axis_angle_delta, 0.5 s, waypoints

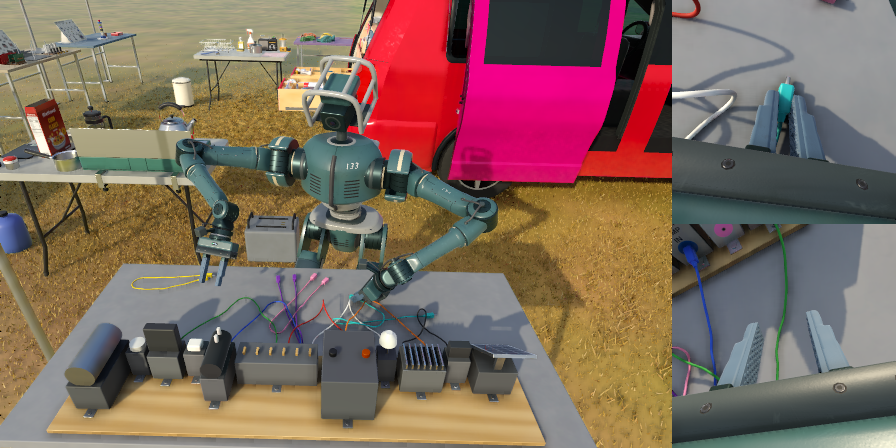R 538 -262 123, 64 -1 -77, -2 -100 0, 42. L 370 145 16, -18 -62 -76, -96 28 0, 12. Base. Camera 1349 313 894, -83 -20 -52, -25 97 2

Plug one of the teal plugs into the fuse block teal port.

right position: 0.0 0.0 0.0
left position: -1.8 -4.4 7.5; rotation: -0.95 0.27 0.14 17.2; gripper: 0.0
base: 0.0 0.0 0.0
